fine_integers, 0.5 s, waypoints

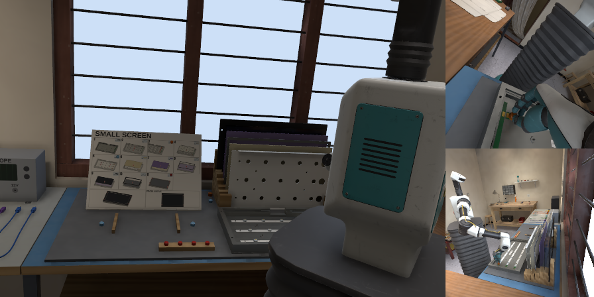R 175 -560 866, 0 0 -100, -50 87 0, 1, tips 15 38 125, 24 54 126, 6 56 125, -10 40 66, -22 39 59. Base. Camera -131 692 1433, 54 -81 -25, -82 -57 8
17471,-56013,86619,-8133,30341,17,144,1512,3835,12476,2416,5390,12600,591,5569,12526,-969,4024,6567,-2157,3891,5912,0,0,0

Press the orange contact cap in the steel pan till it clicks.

17447,-55914,85467,-8132,30338,17,0,1690,5984,11719,2125,4096,12176,590,4522,12096,-969,4024,6267,-2057,3991,5712,6,0,2
